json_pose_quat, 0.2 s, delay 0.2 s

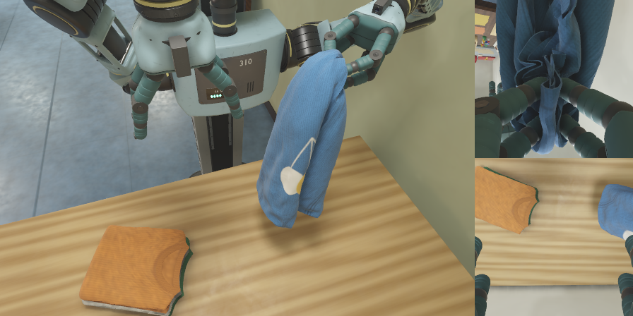R 430 -154 1317, 0 0 -100, 0 100 0, 112, tips 19 -66 131, 19 66 131, -19 66 131, -19 -66 131. L 420 81 1322, 46 -80 -38, 87 50 0, 2, tips 18 8 132, 19 -11 132, -19 -10 132, -19 9 133. Base. Camera 706 -171 1567, -57 19 -80, 30 95 1
{"right": {"position": [0.430, -0.154, 1.317], "rotation": [0.001, 0.000, -1.000, 0.000], "gripper": 0.112, "thumb": [0.019, -0.066, 0.131], "index": [0.019, 0.066, 0.131], "middle": [-0.019, 0.066, 0.131], "ring": [-0.019, -0.066, 0.131]}, "left": {"position": [0.420, 0.081, 1.322], "rotation": [0.484, 0.415, 0.718, -0.279], "gripper": 0.002, "thumb": [0.018, 0.008, 0.132], "index": [0.019, -0.011, 0.132], "middle": [-0.019, -0.010, 0.132], "ring": [-0.019, 0.009, 0.133]}, "base": [0.000, 0.000, 0.000]}

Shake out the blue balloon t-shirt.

{"right": {"rotation": [0.000, 0.000, -1.000, 0.000]}, "left": {"rotation": [0.485, 0.414, 0.718, -0.280], "gripper": 0.000, "thumb": [0.019, -0.022, 0.112], "index": [0.019, 0.032, 0.100], "middle": [-0.019, 0.030, 0.100], "ring": [-0.019, -0.032, 0.100]}}
